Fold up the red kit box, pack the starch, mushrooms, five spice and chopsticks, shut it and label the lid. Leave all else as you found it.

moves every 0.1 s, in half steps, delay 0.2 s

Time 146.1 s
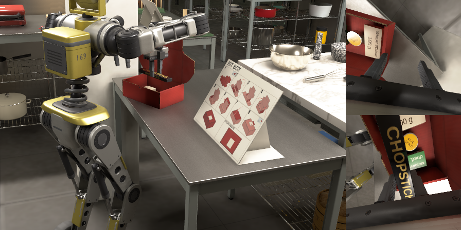C524 R476667748499600498572502569032e517596695 L437668783512599501425508566067e360622796

R500586518
R503574505502496500500
R504560499
R502546500500498500511
R502528500
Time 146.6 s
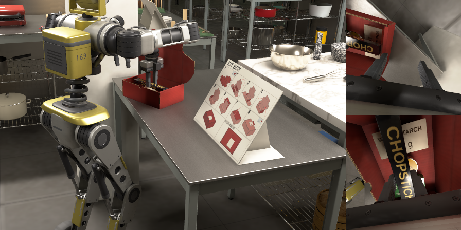C524 R474686756500600500568500573032e513608701 L437668783512599501425508566067e360622796

hold
hold
hold
hold
hold
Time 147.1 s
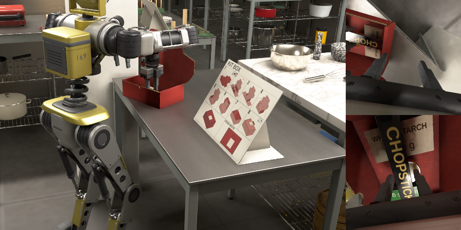C524 R474691756500600500568500574043e513610702 L437668783512599501425508566067e360622796

hold
R500498498
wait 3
R500454500 L508488541496502499487
R501414498500498500500 L516480585489504496472
R506428490501486496500 L521482604485506497500
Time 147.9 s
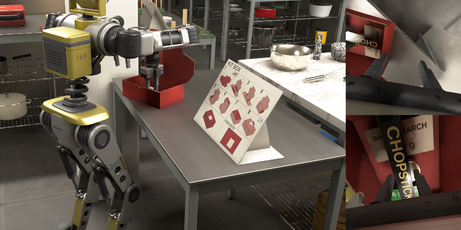C524 R474688756499600500568501574043e513608701 L438667786512599500426509566056e360621796

R510468481501472494497 L524494603481508498485
R513490476499466494500 L538500592478508501500
R513496476499466496500 L551502576474508502486
R513496478501466494500 L566506544472506503500
R514496480501466494500 L578508510470506503500
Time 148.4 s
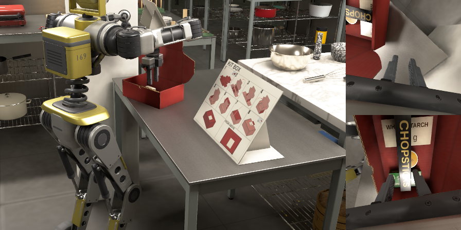C524 R476677752504600501549498587040e517601697 L447665811512597480430523568010e373620797

R513494478499466494500e507484488 L581506477470508505490
R515494476499464494500 L571504446469506507500
R515494476501462494500 L550502441475504506500
R515494476501462494500 L523502466486502503500
R513494478499462494497
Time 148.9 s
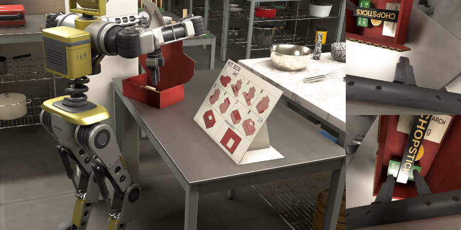C524 R480676746509600503518495598040e520597692 L465666805506588453432538563000e400620793

R513494478499462494500 L500500500
R515494478501462494500
R515494478501462494500
R515496478501462494500
R513496478499462494500
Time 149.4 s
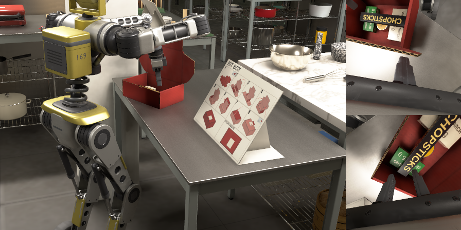C524 R484674739513599508478495598037e523595686 L465666803506587452432539562000e401620792

R515496478499462494500
R515498476501462494500
R515500476501462494497e508488473
R515500478501462494500
R516502480499462494500
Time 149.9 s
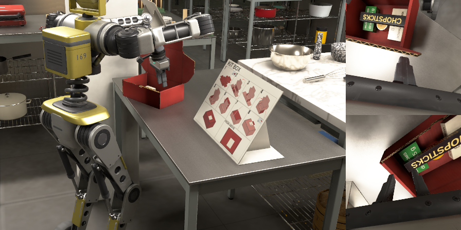C524 R488674734515598512448497586035e526592679 L465666803506587452432539562000e401620792

R514506480499462494500
R510508483499470496500
R504506491501484498500
hold
R500500500
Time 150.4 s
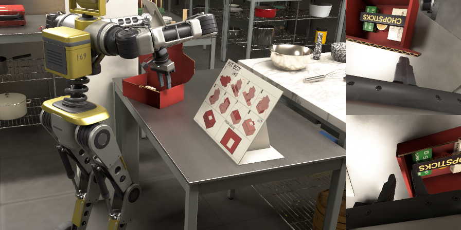C524 R491675729515597517426500568034e528592672 L465666803506587452432539562000e401620792

hold
R500516502
R501552504498500500500
R501564504
R500540502
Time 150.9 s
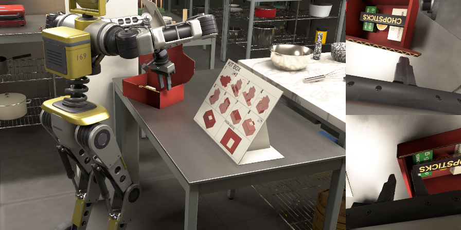C524 R491680730515597516426500568034e528595674 L465666803506587452432539562000e401620792

R500516500500500500466 L491502498
R500512500 L472504494500500498500
R500514500 L458508489497500497500
L455508484494500493500
L460508477493498489500
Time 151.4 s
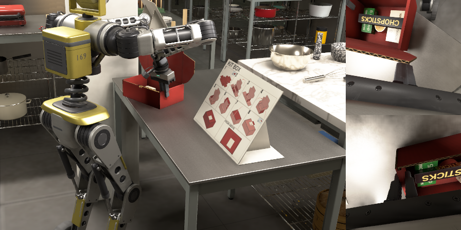C524 R491685730515598516426500567009e528599676 L460667802507587451433540562000e394622794

L466506469496494482500
R500512498500502500500 L475506465499492478500
L487504462504488474500
R501512498 L501502461510486475500
L515502461517484477500
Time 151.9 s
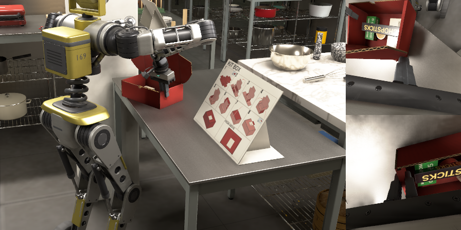C524 R491685730515597516425500567009e528599676 L453668795525584452437552558000e372629795

L526502461520482481500
L528502461523482482500
L526502463525484484500
L525504467525484486500
L527506475524484488500
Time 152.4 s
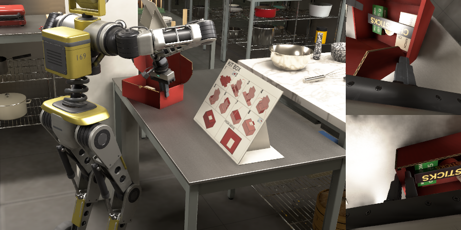C524 R491685730515597516426500567009e528599676 L458669785546585475437551558000e361630793

L531506482524486490500
L535504490526490496500
L538502495528492504500
L537502501529494512500
L537500508532496513500
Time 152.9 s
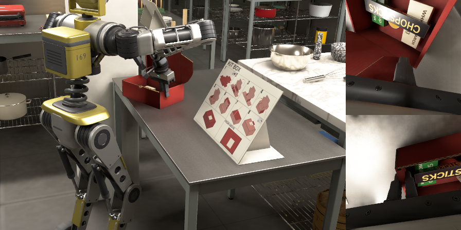C524 R491685730516597516427500568009e528599676 L465669780553585501433541562000e366633793

L541498515530496513500
L546498520528496512500
L539498517523498509500
L523498511
L497500503498500500500
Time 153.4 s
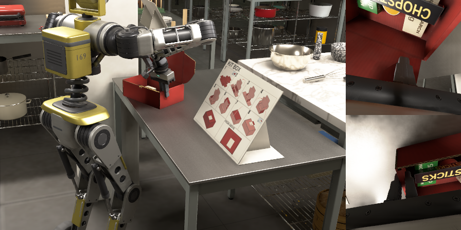C524 R491685730516597516427500568009e528599676 L475669783543587525428517567000e384632793

L470502493482502494500
L454506486471504488500
L454506488466504486500
L455506490471504488500
L448506490480504494500
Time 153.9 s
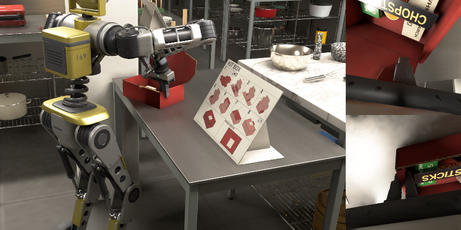C524 R491685730516597516427500568009e528599676 L468669781550586509431533564000e372633794

L443506485493504506500
L443504477505504521500
L448506471514502532500
L455506474517502537500
L460512477517502537534
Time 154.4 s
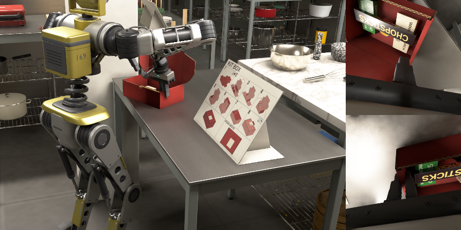C524 R491685730516597516427500568009e528599676 L454670776541591505429528565000e363630794

L467520481517502537500
L476540487513502530500
L490568494506500517500
L498572499
L500542500
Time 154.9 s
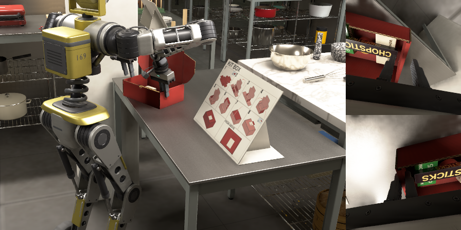C524 R491685730516597516427500568009e528599676 L446679771515597516426500568034e373632794

L500516500500500500466
L500514502
L500516502
hold
L500510502500500500500
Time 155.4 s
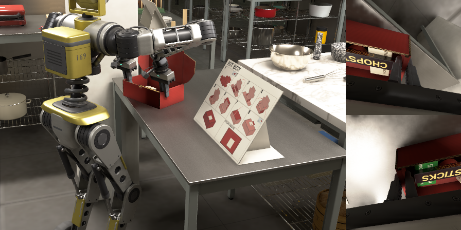C524 R491685730516597516427500568009e528599676 L446686771515598516426500568009e372635793

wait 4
R500512498498500500521
hold
hold
R500502502
R500480502
R500436500e502456483
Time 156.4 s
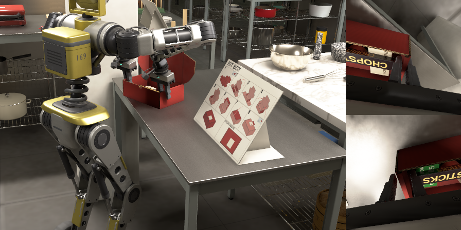C524 R491687730515598516427501568030e528600676 L446686771515598516427500568009e372635793

R510404500501500504482e505438460
R531402499501500512500
R548408501501500520487
R556410503499500523500
R557412507497498523500
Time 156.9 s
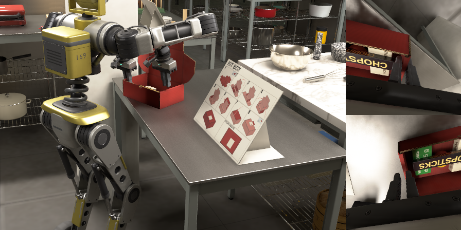C524 R495668729510598516427496568000e529588663 L446686771515598516427500568009e372635793

R558414511497498523500
R561418516495496524500
R563426524493496524500
R566442536491496525500
R567466550490494525500e493498565
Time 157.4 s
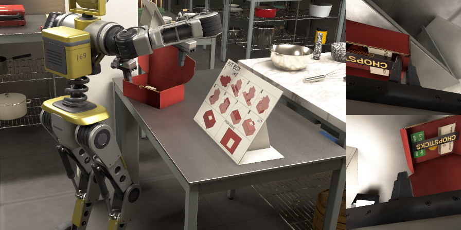C524 R511644732488598514428481567000e530586654 L446686771515598516427500568009e372635793

R563494559490492525500
R552526564490492525500
R536558557491494525500
R513586544492494520500
R493602530495496515500
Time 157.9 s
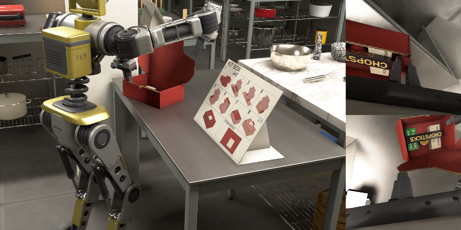C524 R526641745464593504430470565000e527592676 L446686771515598516427500568009e372635793

R476608520499498513500
R471594507502498510500
R477556481503498505500
R486524460503500503500e524500447
R487510454505502505500e526494436
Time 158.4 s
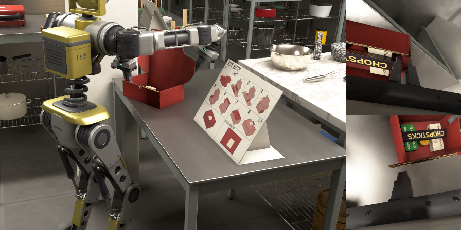C524 R522666751451587501432462563000e526606682 L446686771515598516427500568009e372635793

R482508457510502506500e523498431
R475506463515504505500
R468504471521508501500
R463504482526512498500
R465502492526512496500
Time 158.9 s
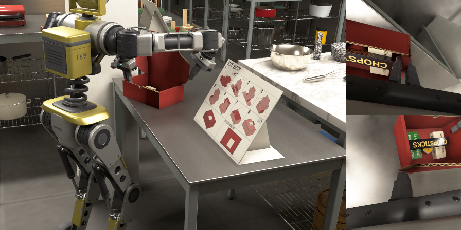C524 R517668740449585511435453560000e531605663 L446686771515597516428500569009e372635793

R479502499514508499500
R492500502504502501500
hold
hold
R484502510506508492500
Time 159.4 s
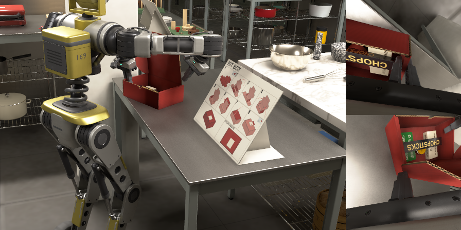C524 R512668738452584527438446558000e532606653 L446686771516597516428500569009e372635793

R467502518514516482500
R458502522519518477500
R460504524519516477500
R464506523517516477500e499478506
R471506523515516476500e499472521
